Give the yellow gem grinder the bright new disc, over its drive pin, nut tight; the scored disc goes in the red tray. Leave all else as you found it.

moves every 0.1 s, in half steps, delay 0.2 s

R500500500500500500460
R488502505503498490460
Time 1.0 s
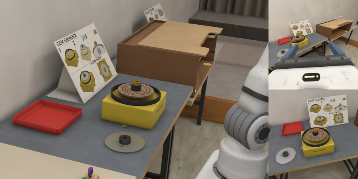C522 R632619601437515576577502564110e619537530

R471506514508498475460
R446510525512494456460
R424512535517488438461
R410514541520482429500
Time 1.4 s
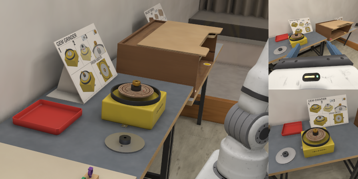C522 R628620603438520576576491564090e616536529

R405516541520478424500
R405518541518474422500
R405518541518470422500
R405516543517466426500
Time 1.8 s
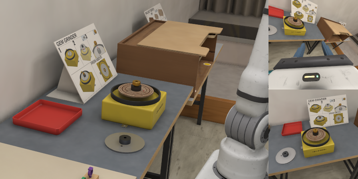C522 R609624611443540572550448569056e600532525

R405516541515462427500
R405516541511458430500
R405514541509454432500
R405514541506450433500
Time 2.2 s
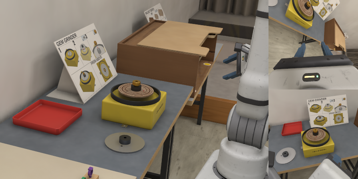C522 R589627620453560564497426567056e591531517

R405514541505446437500
R405514541502442440500
R405516541501440444500
R405514541498438447500
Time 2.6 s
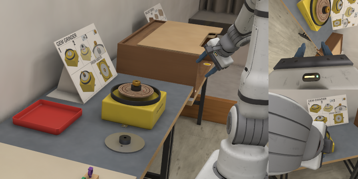C522 R570630628464577552442438552056e590531520

R406514540495436450500
R408512540494434452500
R408514540491432455500
R408512540487430460500
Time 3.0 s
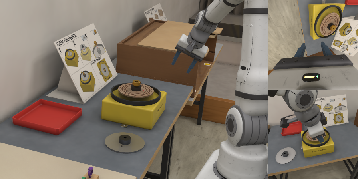C522 R547634637478591534405472511056e583534539

R406512540484428465500
R406512540482426469500
R406512538481426473500
R416524534479432479500
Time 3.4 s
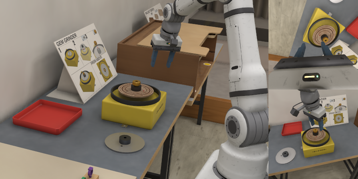C522 R530636644489598518405495469056e574540553

R430544530482444484500
R452556520488462492500
R474556509493480496500
R493538502498494499500
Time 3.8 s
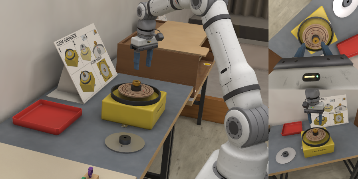C522 R512645652500600501430500429056e557557574

R500518500
hold
hold
R500500500500500500491
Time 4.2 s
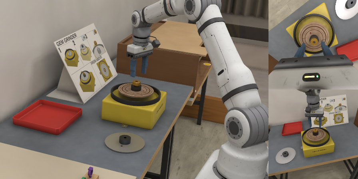C522 R512650652500600500432500427056e555559576

R497514501
R496530501
R496540501
R496536501
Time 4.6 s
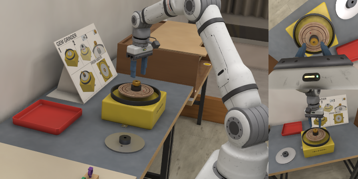C522 R511652652500600500432500427047e555560576

R498532499
R500528500
R500518500
hold
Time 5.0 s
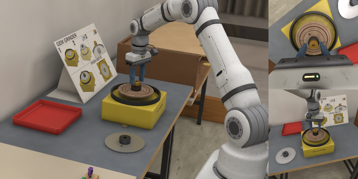C522 R511659652500600500432500427047e554562578

hold
R500498500500500500460
R500498500500500500460
R500500500500500500460
R500500500500500500462
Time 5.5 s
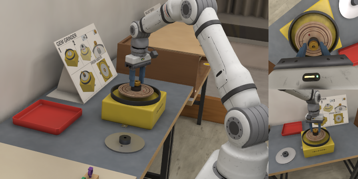C522 R511661652500600500432500427043e553563579

hold
hold
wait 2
R502500501500452500500
R502500501500404500500
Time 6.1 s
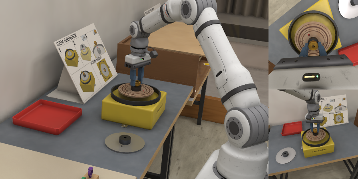C522 R510661652500600500432500427033e553563579

R502500501500380500500
R501500503499378502500
R503500503499378502500
R503500503500378500500
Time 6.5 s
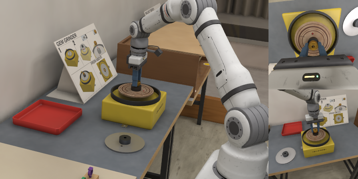C522 R510660652500600500479500402033e553563579

R503500503500376500500
R503500503500376500500
R503500503500378500500
R503500503500378500500
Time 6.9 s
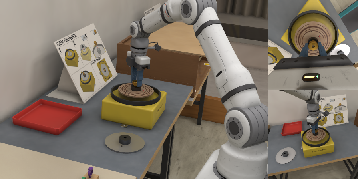C522 R510660652500600500562500421033e553563579

R503500503500378500500
R501500503502386501500
R501500504502426501500
R501500504500470500500
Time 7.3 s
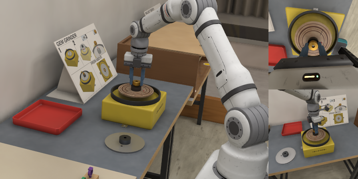C522 R510660651500600500600500497033e553563579

hold
hold
R501500504502498501510
R501500504502498501508
